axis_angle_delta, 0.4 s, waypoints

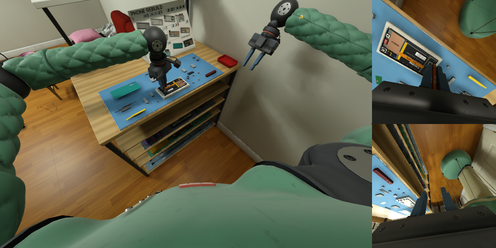R 614 -455 157, -20 46 -86, -91 -41 0, 34. L 659 -33 83, 1 0 -100, -73 69 -1, 12. Base. Camera 130 -22 506, 54 -13 -83, -24 -97 0

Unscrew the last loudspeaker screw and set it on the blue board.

right position: 0.0 0.0 0.0
left position: 0.0 0.0 -0.1; rotation: 0.00 0.00 1.00 51.2; gripper: 0.0
base: 0.0 0.0 0.0
